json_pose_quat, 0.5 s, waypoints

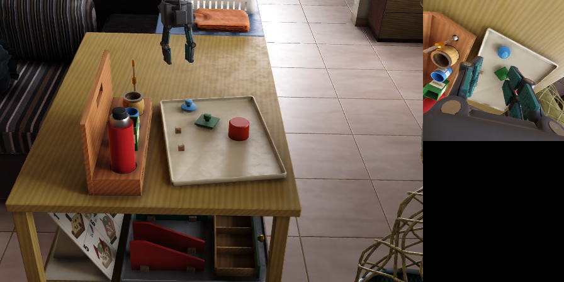R 841 -180 178, -8 20 -98, -88 -47 -3, 50. Camera 502 1185 838, 14 -82 -56, -98 -19 3
{"arm": {"position": [0.841, -0.180, 0.178], "rotation": [0.067, -0.853, 0.511, 0.087], "gripper": 0.050}}

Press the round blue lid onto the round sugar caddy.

{"arm": {"position": [0.811, -0.184, 0.077], "rotation": [0.002, -0.866, 0.499, 0.000]}}
